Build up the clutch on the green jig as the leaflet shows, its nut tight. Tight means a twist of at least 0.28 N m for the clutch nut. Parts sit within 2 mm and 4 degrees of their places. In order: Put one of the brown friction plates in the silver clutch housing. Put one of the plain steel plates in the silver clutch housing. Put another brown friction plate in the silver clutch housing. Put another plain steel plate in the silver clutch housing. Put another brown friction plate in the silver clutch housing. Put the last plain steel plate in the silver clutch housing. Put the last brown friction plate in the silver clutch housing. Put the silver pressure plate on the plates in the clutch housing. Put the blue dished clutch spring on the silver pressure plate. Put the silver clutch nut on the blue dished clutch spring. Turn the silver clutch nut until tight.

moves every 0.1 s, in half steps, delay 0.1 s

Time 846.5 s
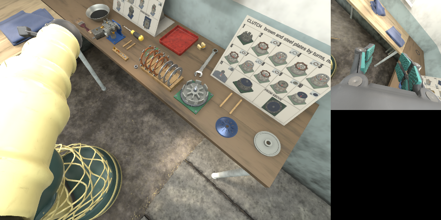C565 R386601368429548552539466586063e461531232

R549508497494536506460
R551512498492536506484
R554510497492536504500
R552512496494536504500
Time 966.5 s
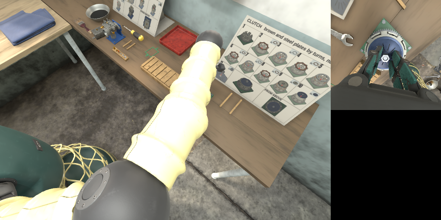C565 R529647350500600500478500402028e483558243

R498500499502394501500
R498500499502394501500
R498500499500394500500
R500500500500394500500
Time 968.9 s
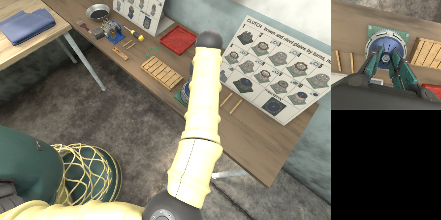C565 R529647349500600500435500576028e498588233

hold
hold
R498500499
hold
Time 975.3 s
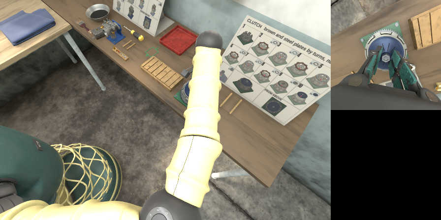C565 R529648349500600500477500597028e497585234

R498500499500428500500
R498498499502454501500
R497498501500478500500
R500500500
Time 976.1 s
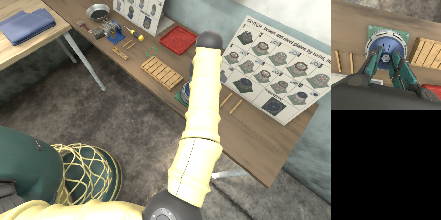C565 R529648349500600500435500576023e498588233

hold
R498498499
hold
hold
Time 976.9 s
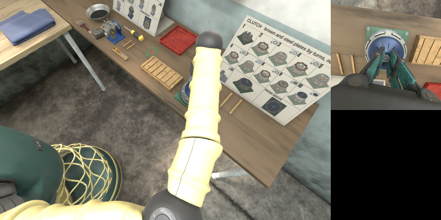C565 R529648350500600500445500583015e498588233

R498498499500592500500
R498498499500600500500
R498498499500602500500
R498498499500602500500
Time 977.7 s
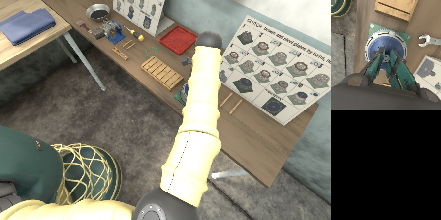C565 R529648350500600500576500565015e495580234

R498498499499608502500
R498498499498608499500
R498498499498608499500
R498498499499608502500
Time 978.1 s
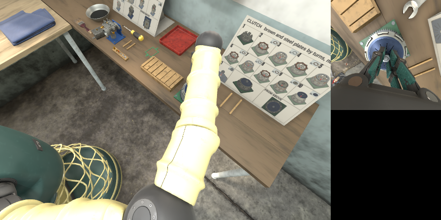C565 R529648350500600500599500489015e493575236

R500498500499606502500
R500498500498606499500
R498498499498606499500
R498498499498606499500
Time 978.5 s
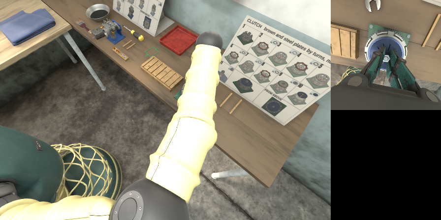C565 R529648350500600501561501421015e490569238

R500498500498608499500e475462519
R500498500497608501500
R500498500497606501500
R501498498498606499500
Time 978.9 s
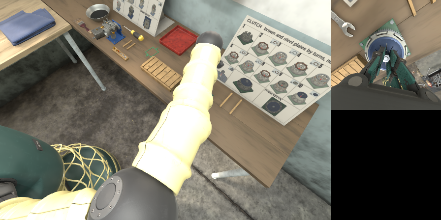C565 R529648350499600500484500401015e485562241

R501498498498606499500
R501498498498606499500
R500498500498606499500
R500498500498588499500
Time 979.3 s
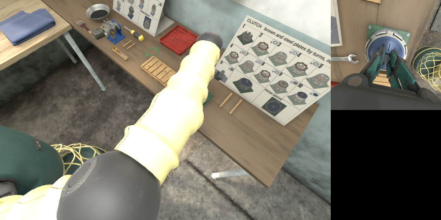C565 R529648350500600501418500443015e480555245

R501498498498566499514
R501498498498540499513e484484518
hold
R497498501500502500500
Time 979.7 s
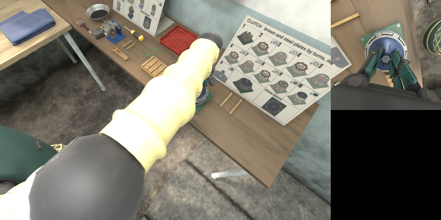C565 R529648349500600500402500482028e475550250

hold
hold
hold
R500500500500478500500
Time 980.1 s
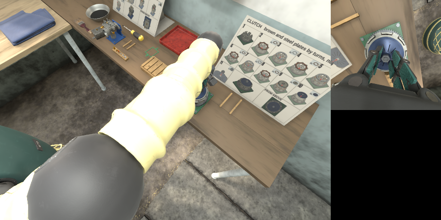C565 R529648349500600501402500482028e475549250

R500500500500452500500
R500500500500426500500
R499500502500404500500
R499500502500396500500
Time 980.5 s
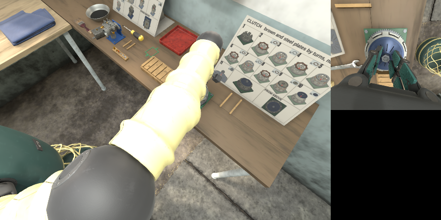C565 R529648349500600500418500443028e478553247

R500500500500394500500
R498500499500394500500
R498500499500394500500e521528482
R497500501500394500500
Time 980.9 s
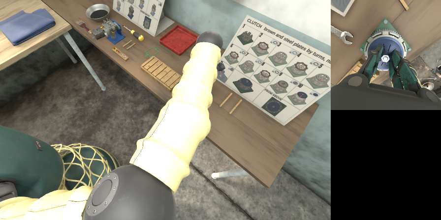C565 R529648349500600500485500401028e484560242

R497500501502394501500
R499500502502394501500
R500500500500396500500
R497500501501394498500
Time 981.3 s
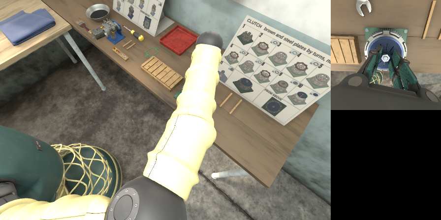C565 R529648349500600500561500420028e489567238

R497498501501394498500
R500500500500394500500
R500500500500394500500
R500500500500394500500
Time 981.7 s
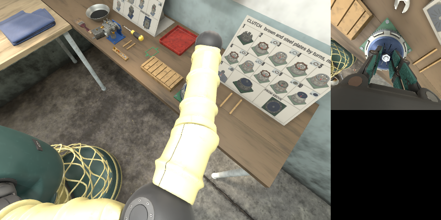C565 R529648350500600500599500489028e492573236

R500498500500394500500
R497500501500394500500
R497502501500394500500
R498500499500396500500
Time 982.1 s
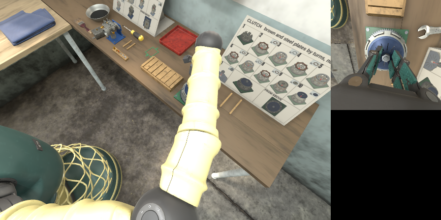C565 R529648350500600500577500564028e495579235

R500500500500398500500
R499498502500400500500
R499500502500398500500
R500500500500398500500
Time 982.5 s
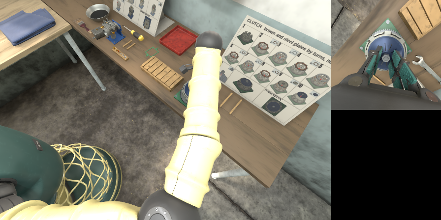C565 R529648350500600500510500599028e497584234

R498500499500400500500
R497500501500416500500
R499498502500434500500
R500498500500460500500
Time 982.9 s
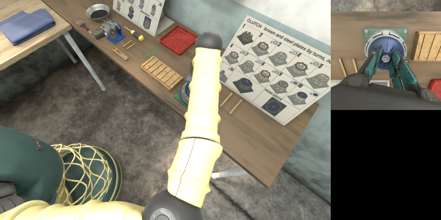C565 R529648350500600500445500583028e498588233

hold
hold
R497500501500500500472
hold
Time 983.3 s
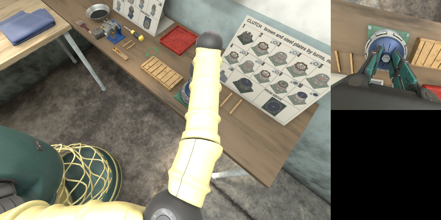C565 R529648349500600500435500576028e499589233

hold
R498498499
hold
R498498499500516500500
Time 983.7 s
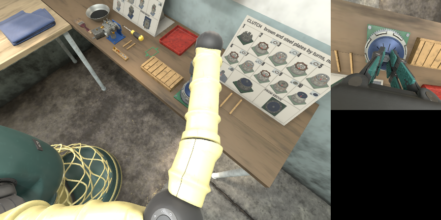C565 R529648350500600500435500576015e499589233

R498498499500538500500
R498498499500564500500
R498498499500588500500
R498498499500598500500
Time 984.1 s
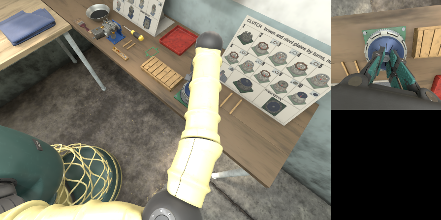C565 R529648350500600500466500594015e498587233

R498498499500602500500
R498498499500602500500
R498498499499602502500
R498498499499604502500
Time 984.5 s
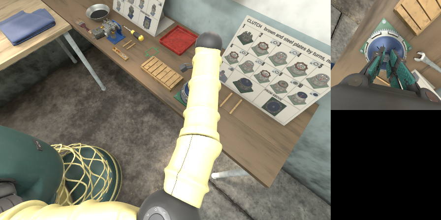C565 R529648350500600501540499592015e497583234

R498498499497606501500
R498498499497606501500
R498498499499608502500
R498498499500608500500
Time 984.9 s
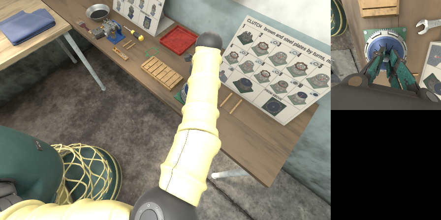C565 R529648350500600501594500535015e495578235

R498498499498608499500
R498498499497606501500
R498498499499606502500
R498498499500608500500
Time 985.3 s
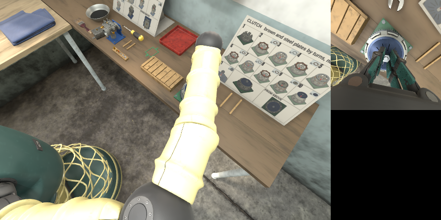C565 R529648350500600500590500457015e492573236

R498498499498608499500
R500498500497606501500
R500498500499606502500
R500498500498606499500e475462519
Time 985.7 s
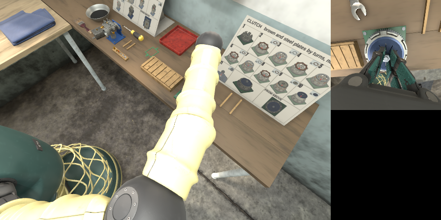C565 R529649350499600501531501405015e489567239

R501498498498608499500
R500498500498608499500
R500498500498608499500
R500498500497608501500
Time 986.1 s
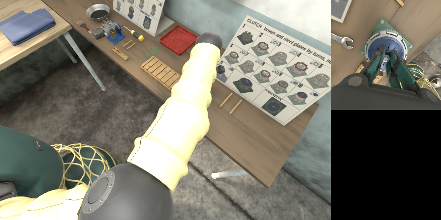C565 R529649350500600501453501412015e484559242

R501498498497608501500
R501498498498598499500
R501498498498578499500
R501498498498552499500
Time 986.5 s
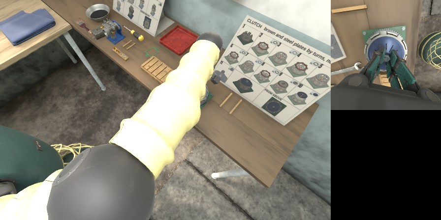C565 R529649350500600501406500466015e478553247

hold
hold
R501498498500504500500
hold
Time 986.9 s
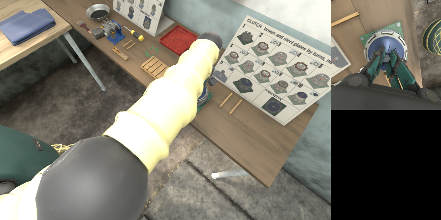C565 R529649350500600500402500481015e476551249

hold
R500500500500500500500
hold
hold
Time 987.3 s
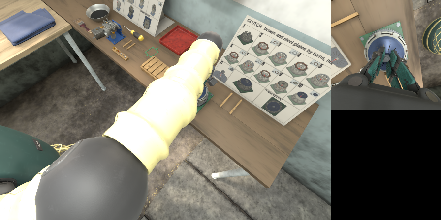C565 R529649350500600501402500482015e476551249

hold
R500500500
hold
hold
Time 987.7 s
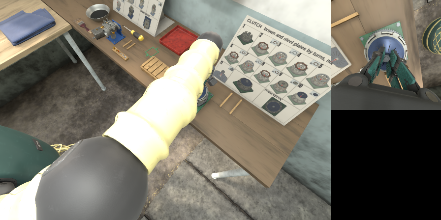C565 R529649350500600501402500482015e476551249

hold
R500500500500500500519
hold
hold
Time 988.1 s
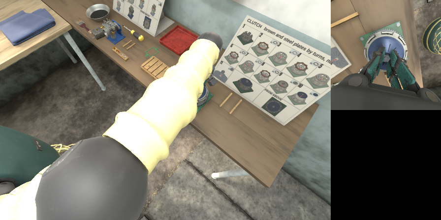C565 R529649350500600501402500482022e476551249

hold
R497496501
R498488499
R499476497501500498540
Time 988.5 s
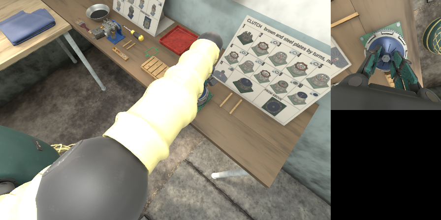C565 R529648350500600501402500482034e476551249

R497450497504500493540
R492430493508500488540
R485430489515500480540
R482442485521500473537
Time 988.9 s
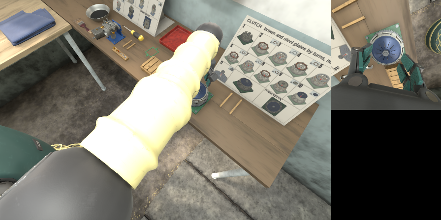C565 R528637348506600505402507482081e473545245

R480450483524500472500
R480452483526500473500
R480454485526500473500
R480456485524500472500
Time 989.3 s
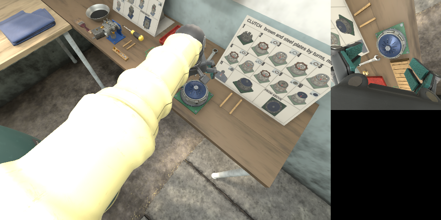C565 R524626345527593524406531486112e463532230

R483462488521502475500
R487470489515500480500
R492480493508500488500
R497490497504500495500
